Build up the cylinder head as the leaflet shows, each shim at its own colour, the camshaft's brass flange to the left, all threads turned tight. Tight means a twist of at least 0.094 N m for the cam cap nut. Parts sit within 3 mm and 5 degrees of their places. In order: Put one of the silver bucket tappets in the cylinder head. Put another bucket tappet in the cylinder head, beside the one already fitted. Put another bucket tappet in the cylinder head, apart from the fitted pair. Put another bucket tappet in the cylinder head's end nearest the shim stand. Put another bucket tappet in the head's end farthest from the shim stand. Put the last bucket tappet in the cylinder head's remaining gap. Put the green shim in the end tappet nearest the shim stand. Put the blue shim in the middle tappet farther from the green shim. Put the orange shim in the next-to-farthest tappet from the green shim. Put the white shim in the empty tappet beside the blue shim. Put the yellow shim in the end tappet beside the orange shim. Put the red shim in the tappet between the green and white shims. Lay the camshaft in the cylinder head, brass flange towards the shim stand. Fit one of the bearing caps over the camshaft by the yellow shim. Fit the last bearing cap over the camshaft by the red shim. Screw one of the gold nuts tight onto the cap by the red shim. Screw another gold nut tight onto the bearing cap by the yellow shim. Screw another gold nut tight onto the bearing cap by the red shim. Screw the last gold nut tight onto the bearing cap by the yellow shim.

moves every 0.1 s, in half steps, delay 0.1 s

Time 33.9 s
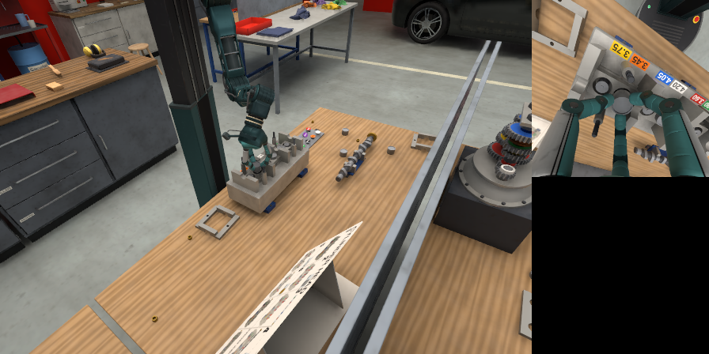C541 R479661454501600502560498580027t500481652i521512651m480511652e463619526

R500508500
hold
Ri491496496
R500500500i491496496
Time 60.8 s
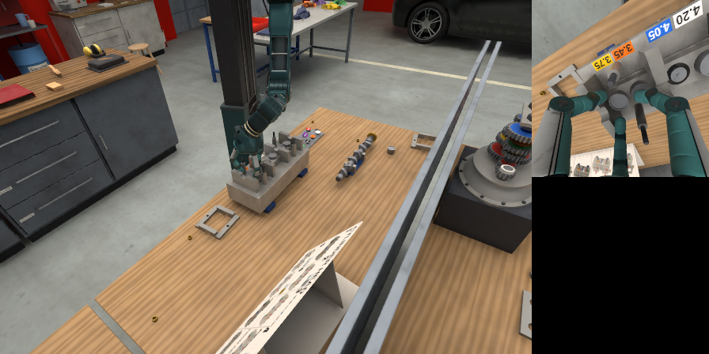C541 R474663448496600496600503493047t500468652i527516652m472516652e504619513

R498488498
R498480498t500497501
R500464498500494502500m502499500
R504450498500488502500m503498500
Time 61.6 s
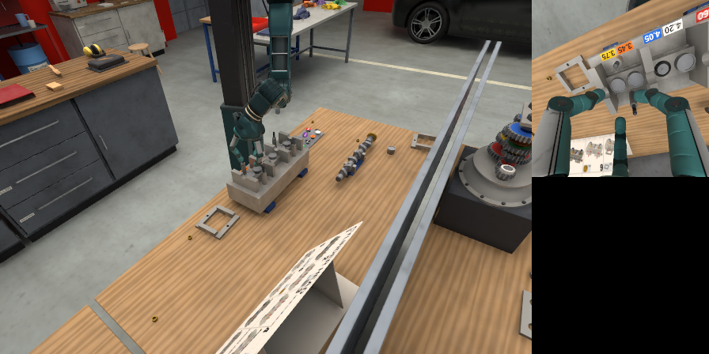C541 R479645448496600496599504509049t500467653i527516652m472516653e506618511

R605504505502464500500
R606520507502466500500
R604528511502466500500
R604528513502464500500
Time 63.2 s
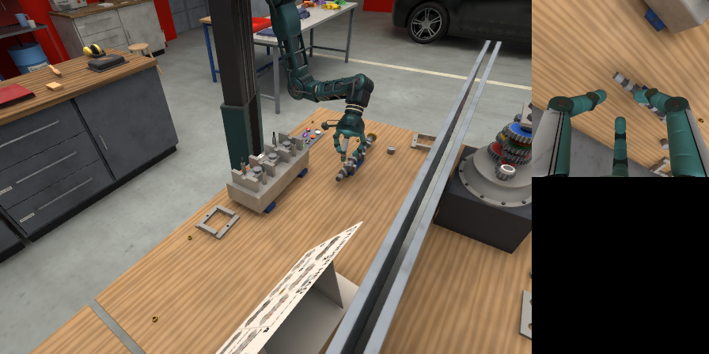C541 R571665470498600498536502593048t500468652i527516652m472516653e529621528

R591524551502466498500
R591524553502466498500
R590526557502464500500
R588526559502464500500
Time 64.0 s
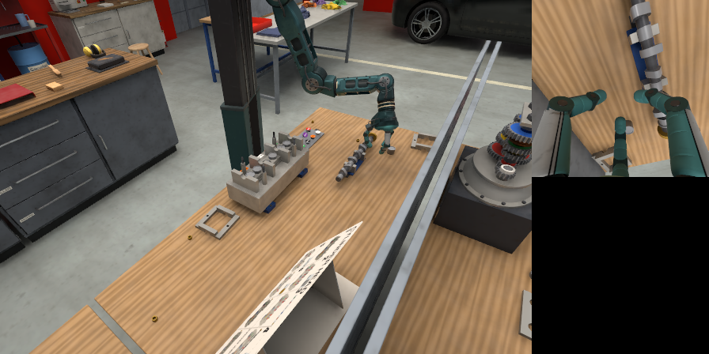C541 R609676495498600499484500599048t500468652i528516652m472516653e544617533

R578526573502464498500
R571530572502464498500
R558538561500468498500
R544542547500476498500
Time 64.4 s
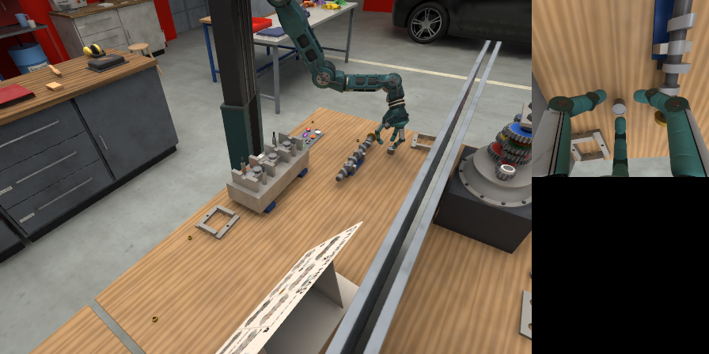C541 R623682509499600500462500592048t500468652i528516652m472516653e554613537

R526542527502484498500
R509536511502492498500
R500520502
hold
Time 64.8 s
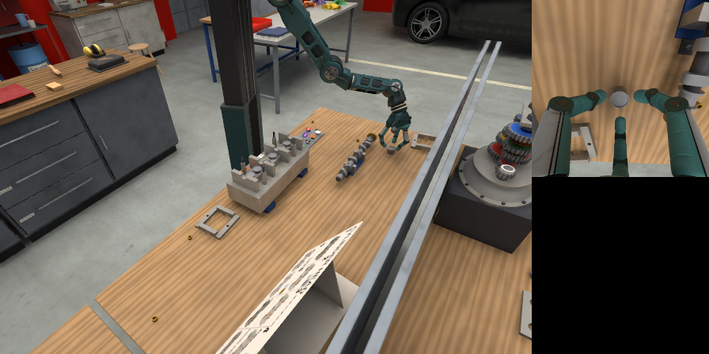C541 R628690514500600500452500588048t500468652i528516652m472516653e558610538

hold
R500508498t500503500i498499500m504498499
R500516498t500505500i496498500m505497499
R502516498m505497500
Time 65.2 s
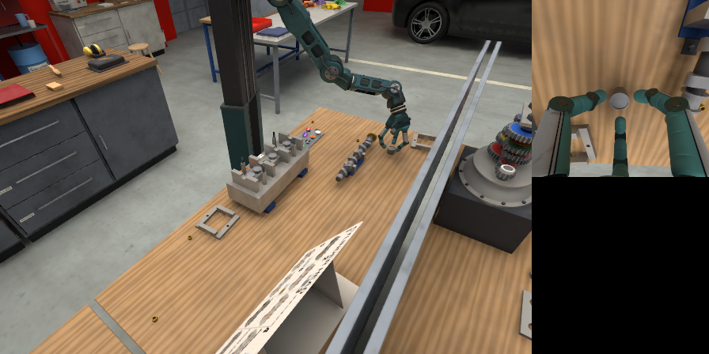C541 R627691514500600500452500588045t500469652i527515652m473515652e558609538

R502510498t500505500i496498500m504498500
R500504500t500505500i496498500m504498500
Rt500505500m504498500
Rt500505500i496498500m504498500
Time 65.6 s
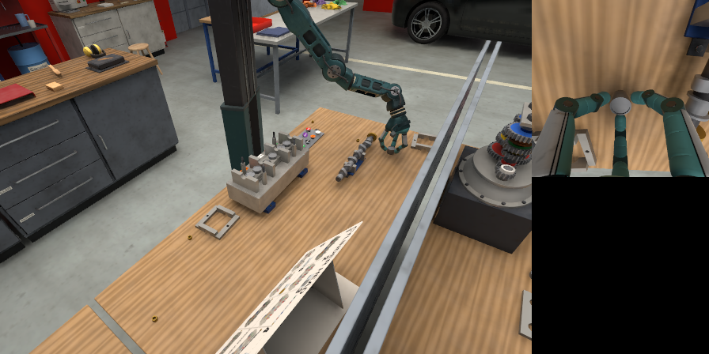C541 R628693514500600500453500588033t500476652i522513652m478512652e559609537

R500500500t500505500i496498500m504498500
Rt500501500i499500500m501499500
Rt500504498i495497498m506496497
Rt500508496i489494495m512493494
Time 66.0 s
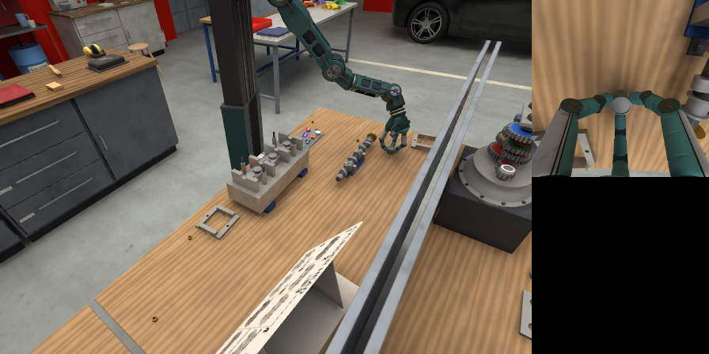C541 R628693514500600500453500588030t500478653i521512653m480512653e559609537

Rt500511495i486492493m514492493
hold
R500496500
R500480498
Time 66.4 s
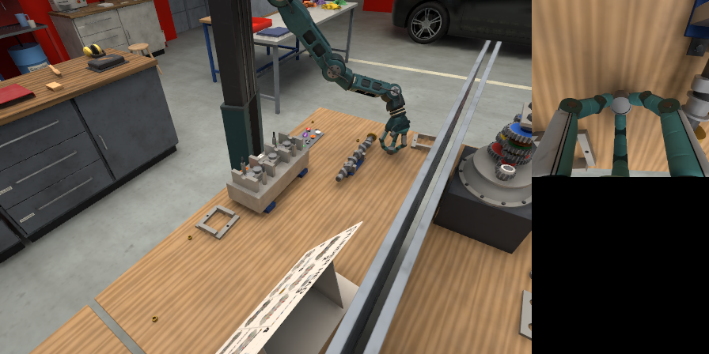C541 R628693514500600500453500588027t500479652i520511652m481511652e559609537

R493460493
R477446479500502500500
R459438465
R447438450500502500500
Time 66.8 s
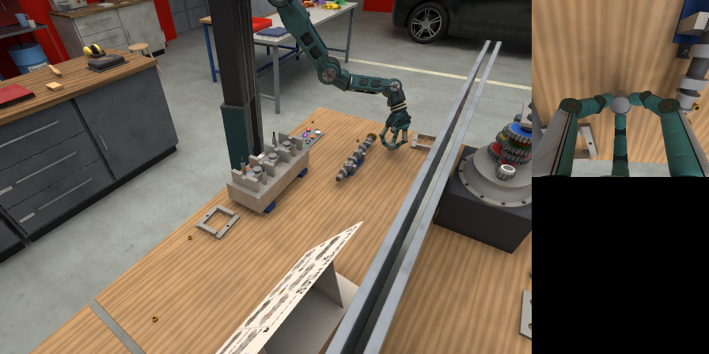C541 R624684511500600500453500588027t500479652i520511652m481511652e550614537

R443442445500504500500
R447452450
R459462461
R477480477
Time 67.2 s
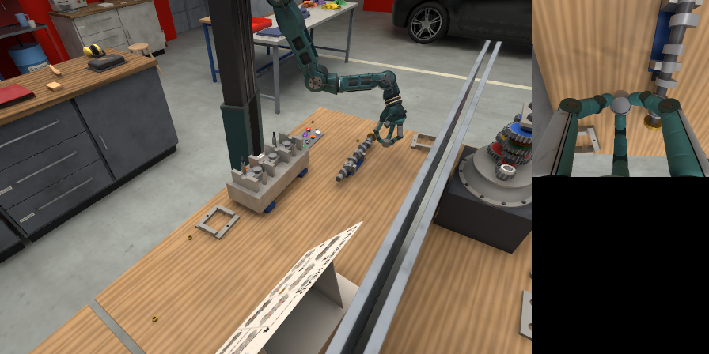C541 R613673500501600500455500589027t500479652i520511652m481511652e541619534

hold
R500500500
hold
hold
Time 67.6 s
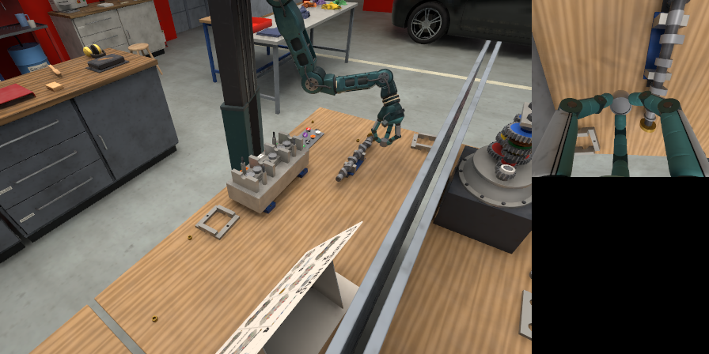C541 R611671498500600500455500589027t500479652i520511652m481511652e540619534

B495500500
B486500500
B476500502
B466500505
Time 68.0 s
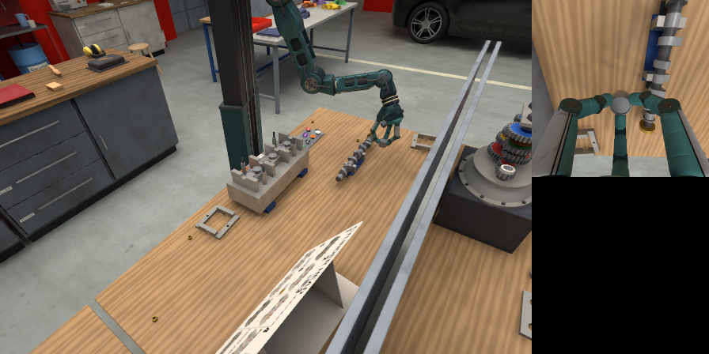C541 R606672498500600500456500590027t500479652i520511652m481511652e535619535

B457499507
B450499506
B444499505
B438499503
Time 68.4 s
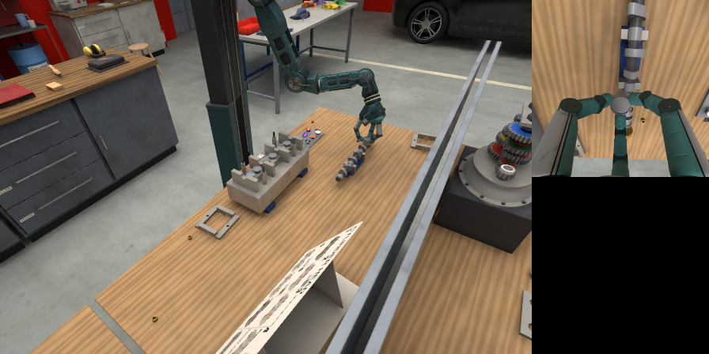C541 R588671504500600500456500590027t500479652i520511652m481511652e515619542

B434499503
B432499501
B432499501
B433499500
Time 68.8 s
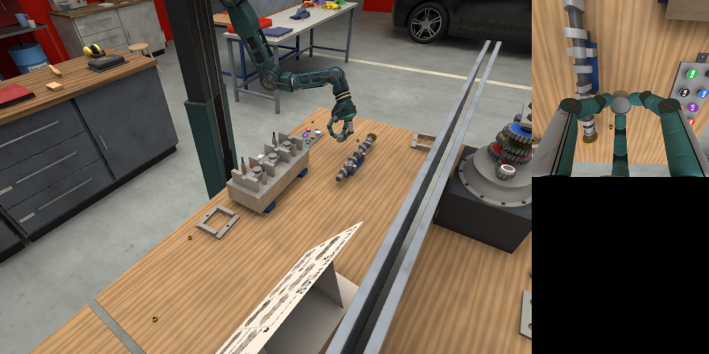C541 R561671513500600500456500590027t500479652i520511652m481511652e487619551

B435499499
B438499498
B443499498
B449499498
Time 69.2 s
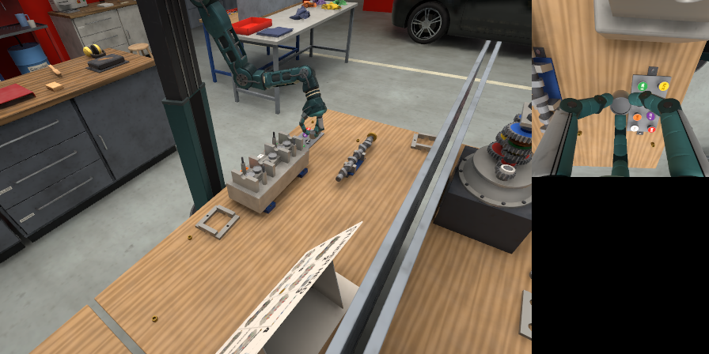C541 R534671521500600500456500590027t500479652i520511652m481511652e461619559

B457499497
B466499497
B475499497
B485499498
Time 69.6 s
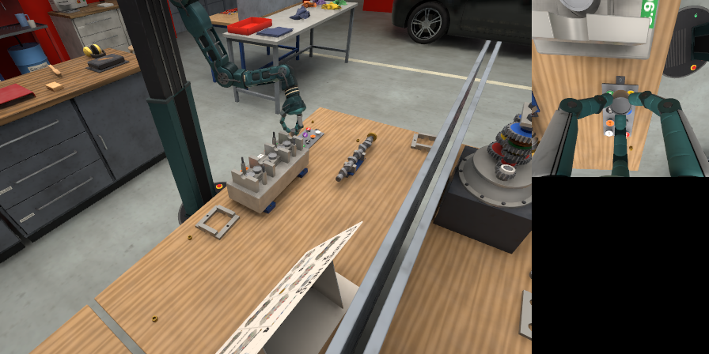C541 R516671527501600500456500590027t500479652i520511652m481511652e446619563

hold
hold
hold
hold
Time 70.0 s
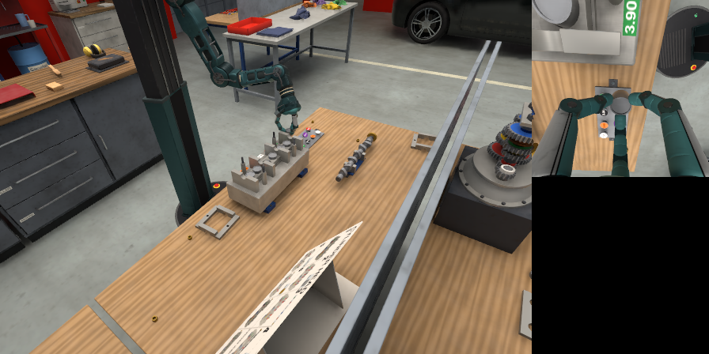C541 R515671526500600500456500590027t500479652i520511652m481511652e445619564

hold
hold
hold
hold
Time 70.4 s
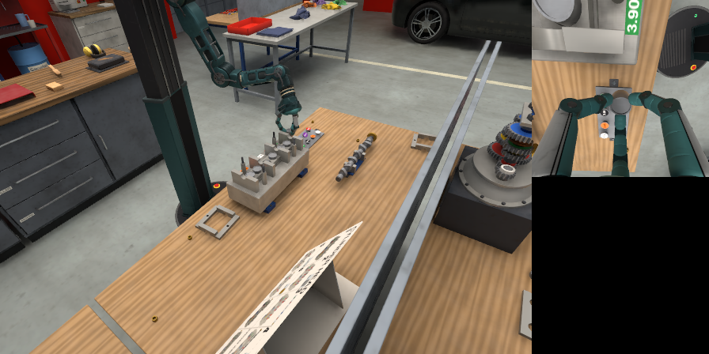C541 R515671527500600500456500590027t500479652i520511652m481511652e445619564

hold
R500480498 B500500500
R499458494500502500500
R498438484498502500500
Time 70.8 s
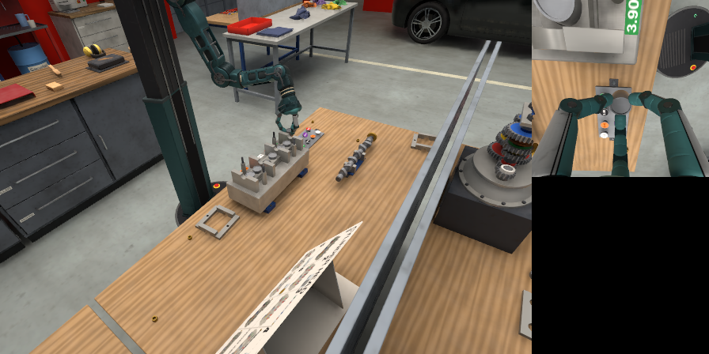C541 R515668526500600500456500590027t500479652i520511652m481511652e445618563

R494426469498502502500
R491426447498502502500
R486438425498504502500
R478454412
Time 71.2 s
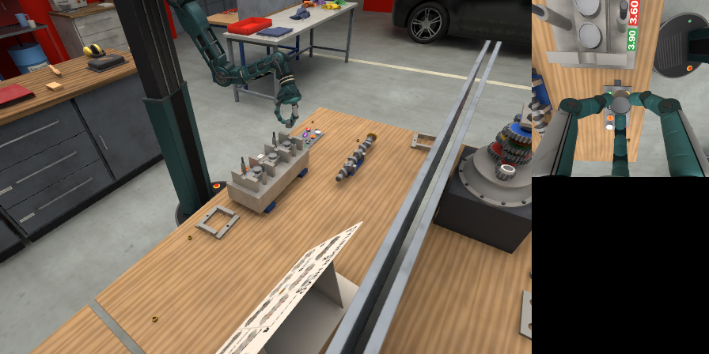C541 R513653518500600499458501591027t500479652i520511652m481511652e449616558

R471468405500504502500
R464480402498504500500
R460488402496504501500
R455496407
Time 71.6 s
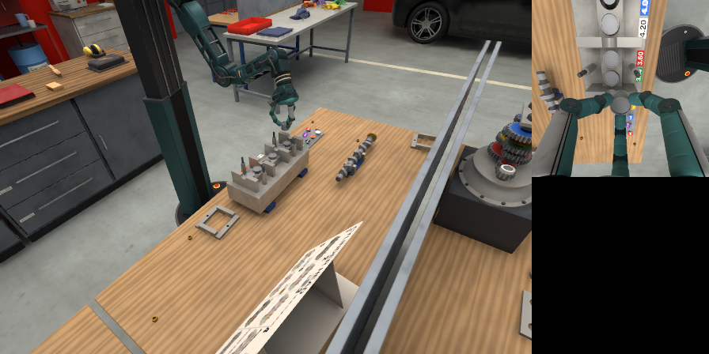C541 R507647497499600498461501592027t500479652i520511652m481511652e450613548

R453500408498502500500
R448510412498504502500
R446518417
R452532432498502500500
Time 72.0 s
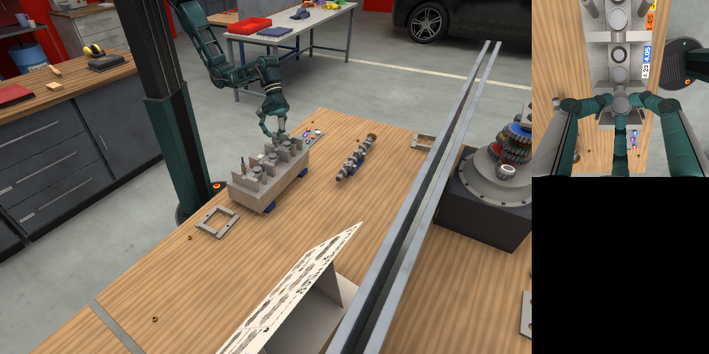C541 R496648477497600497463501593027t500479652i520511652m481511652e446611539

R463540451496502501500
R478542475
R493536493498502500500
R500522500
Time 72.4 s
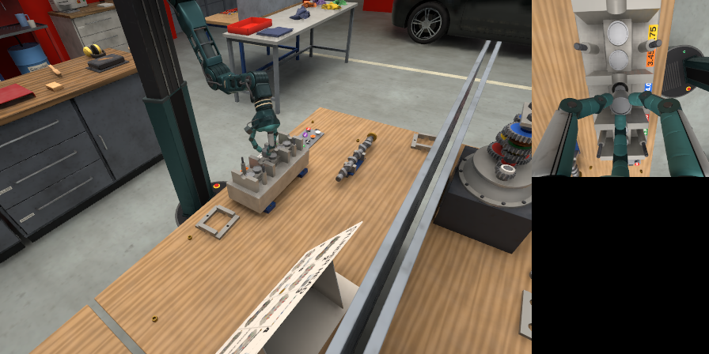C541 R489658468497600496464502593027t500479652i520511652m481511652e444611537

hold
hold
hold
R500502500
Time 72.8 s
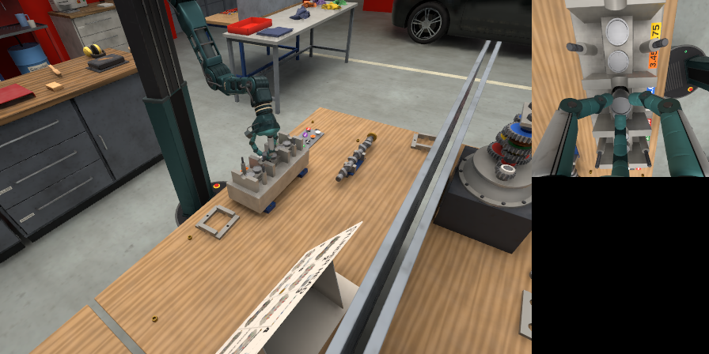C541 R489659468497600496464503593027t500479652i520511652m481511652e444611537

R500506500498504498500
R500510498498506498500
R500510498498506498500
R500510498500504500500
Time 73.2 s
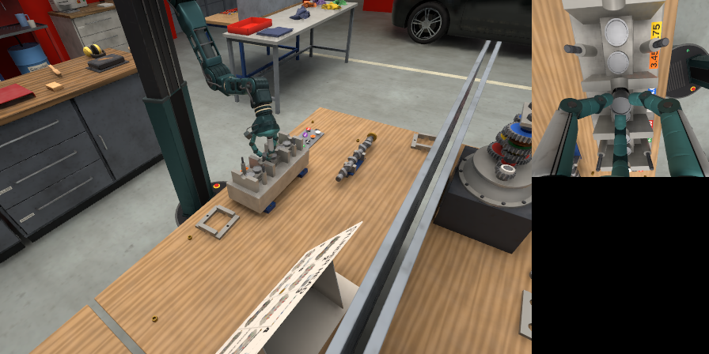C541 R489660467497600495467504594027t500479652i520511652m481511652e443611538

R500510500
R500508500
R500508502
hold
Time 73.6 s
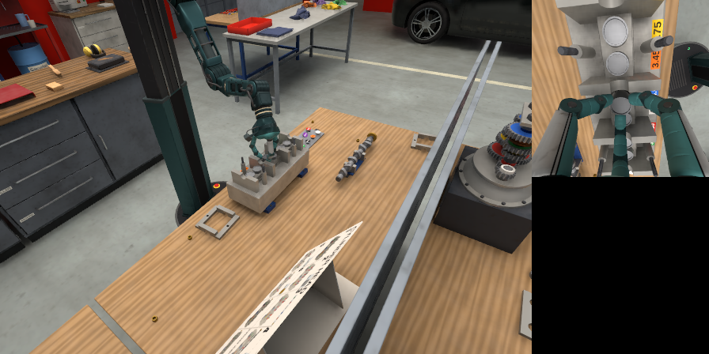C541 R489662467497600495468504595027t500479652i520511652m481511652e444611538

hold
R500500500t500509496i489494494m512493494
Rt500504499i495497498m505497498
Rt500499500i500500501m499500500
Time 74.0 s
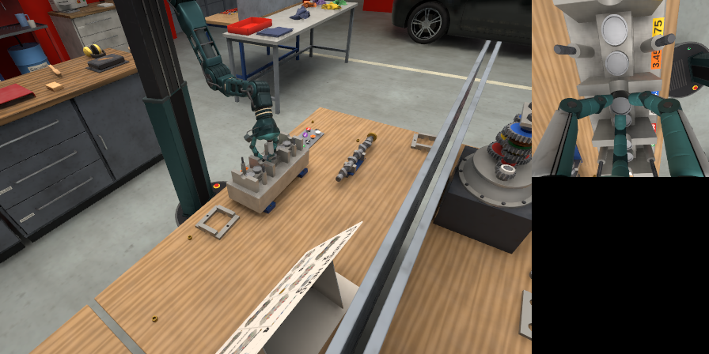C541 R489663467497600495468504595028t500479652i520511652m481511652e443611538

Rt500499500i501500500
Rt500498500i501501500m499501500
Rt500498500i501501499m498501500
Rt500496500i503502500m497502500
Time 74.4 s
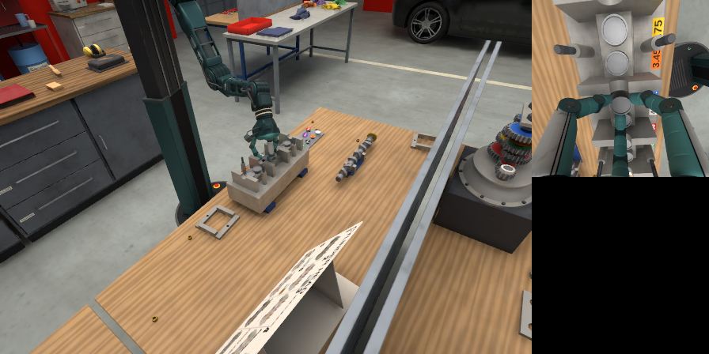C541 R489663467497600495468504595032t500476652i522513652m479512652e444611538

Rt500494500m496502500
Rt500493500
Rt500493500
Rt500494501
